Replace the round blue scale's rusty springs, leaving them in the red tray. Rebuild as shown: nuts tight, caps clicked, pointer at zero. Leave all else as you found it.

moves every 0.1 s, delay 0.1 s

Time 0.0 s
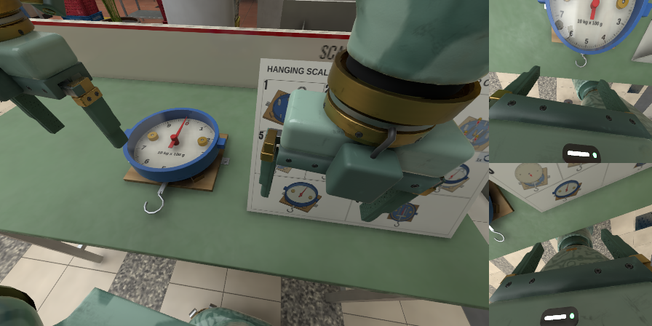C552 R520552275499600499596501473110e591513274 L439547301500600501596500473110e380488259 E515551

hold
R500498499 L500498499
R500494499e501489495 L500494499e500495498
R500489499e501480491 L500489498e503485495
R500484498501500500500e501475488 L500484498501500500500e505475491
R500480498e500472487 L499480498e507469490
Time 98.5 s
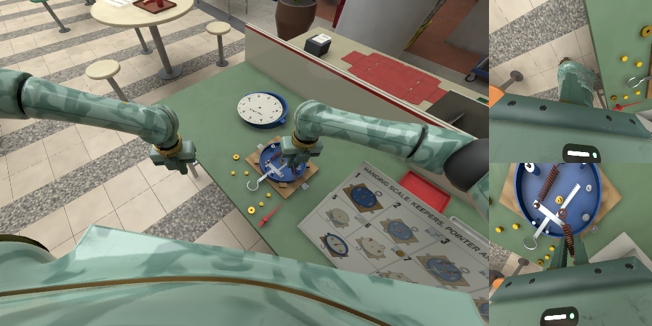C558 R543632329501600500600499502014e598562285 L450628322500600500600500509000e391537304 E509558

R548497525501512500500
R547497525500511500500
R547497522500511500500
R548497520501512499500
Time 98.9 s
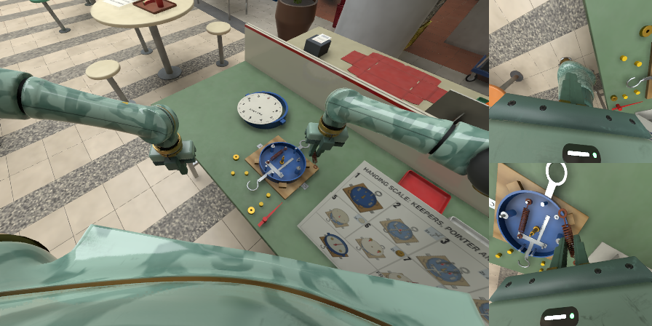C558 R563631340500600499599500485014e603560281 L450628322500600500600500509000e390537304 E509558

R547499515501512499500
R546499510501512500500
R545500503501511500500
R544500498500511500500
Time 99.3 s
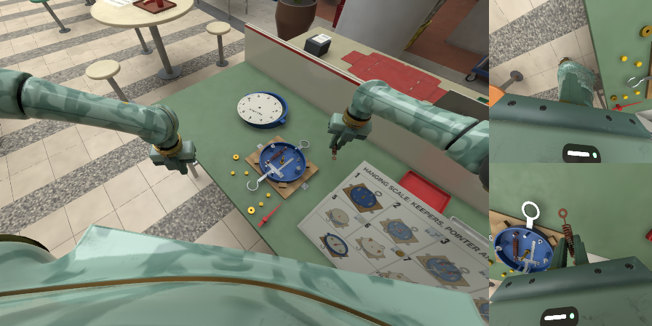C558 R583631346500600500595500468014e606559279 L450628322500600500600500509000e390537304 E509558

R543501493500510500500
R543502488500509500500
R543503482500509499500
R542503477500509499500
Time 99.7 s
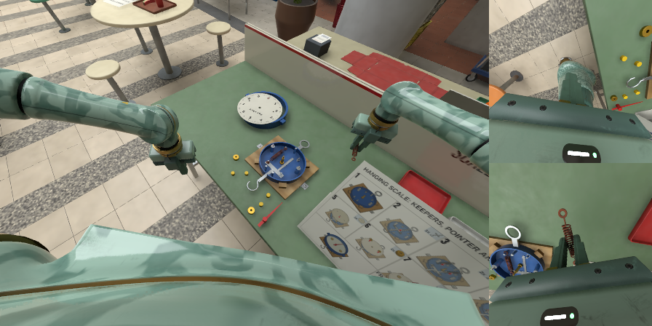C558 R602631344499600500589500454014e612558274 L450628322500600500600500509000e390537304 E509558

R541504471500509500500
R540504467500509500500
R540505465500509500500
R540504465500509500500
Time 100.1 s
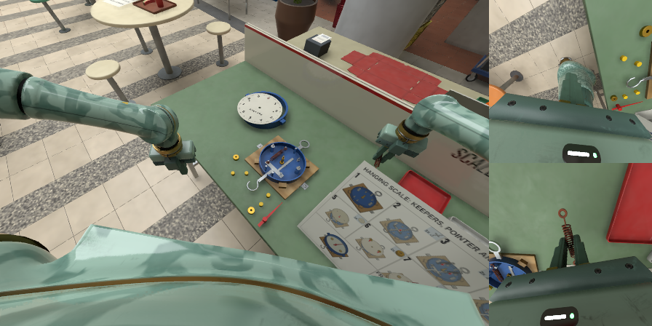C558 R619633332500600500582500443014e622557262 L450628322500600500600500509000e390537304 E509558

R540505464500509500500
R540505463500509500500
R540505464500509500500
R540505465499509500500
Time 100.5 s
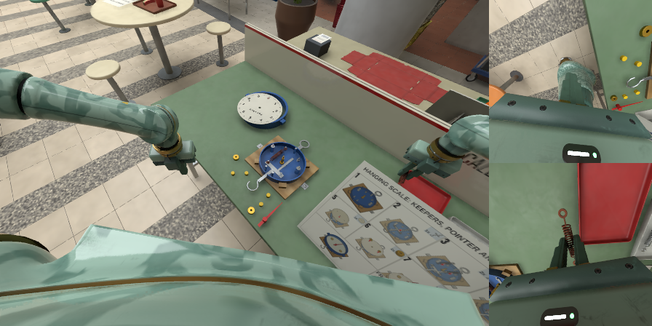C558 R636635317500600500574500432014e629556249 L450628322500600500600500509000e390537304 E509558

R539504466499509500500
R536504468500508500500
R526503476500505500500
R513501487500503500500
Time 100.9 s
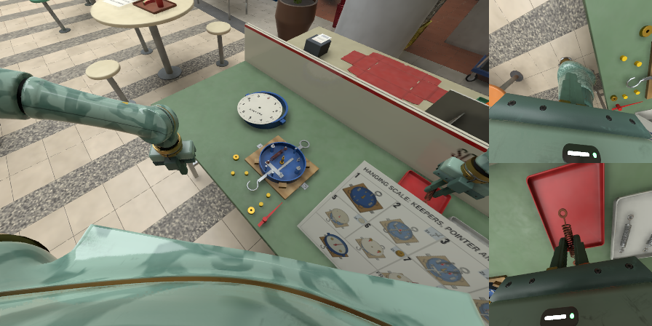C558 R653638303500600500564500423014e633554239 L450628322500600500600500509000e390537304 E509558

R505500495
R501500499
hold
hold
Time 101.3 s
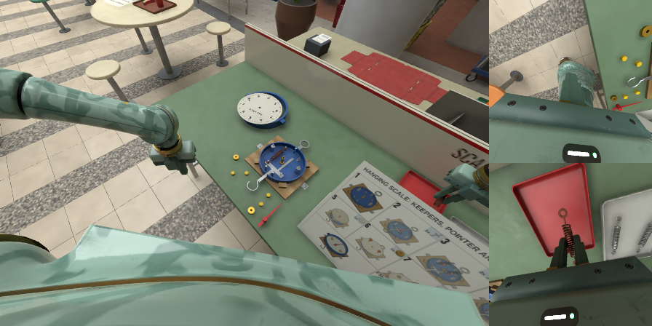C558 R656638299500600500562500422014e633553237 L450628322500600500600500509000e390537304 E509558

hold
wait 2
R502516499501499500500e498504506
R504532498501498500500
R504539499500498500500
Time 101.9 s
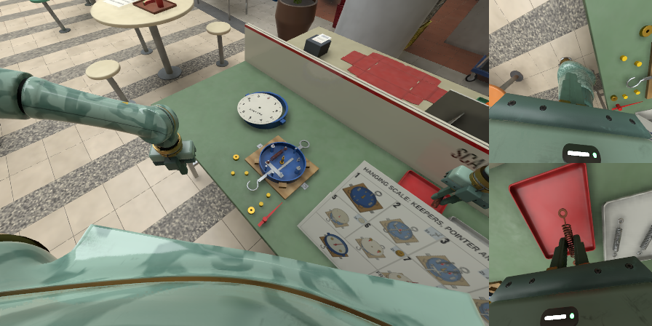C558 R657643299500600500563500422014e633554238 L450628322500600500600500509000e390537304 E509558

R503537499
R501527499
R500515499
R500507499
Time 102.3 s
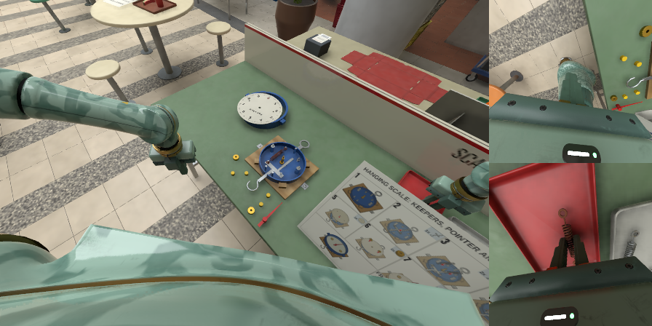C558 R658656299500600500564500423014e629562244 L450628322500600500600500509000e390537304 E509558

hold
hold
hold
R500501500500500500514
hold
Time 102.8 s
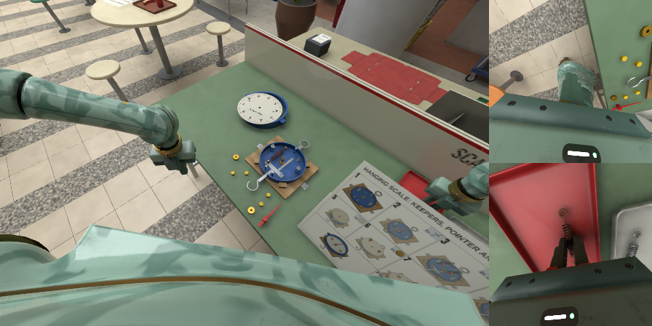C558 R658657299500600500564500423016e628563245 L450628322500600500600500509000e390537304 E509558

hold
hold
R500487500
R500466500
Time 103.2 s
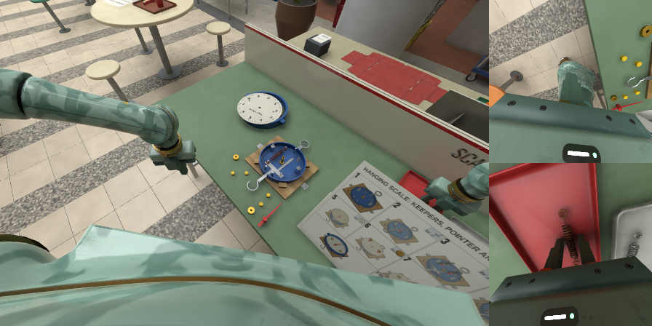C558 R658657299500600500564500423028e628563245 L450628322500600500600500509000e390537304 E509558

R495456502
R486461507
R474472515
R463485523
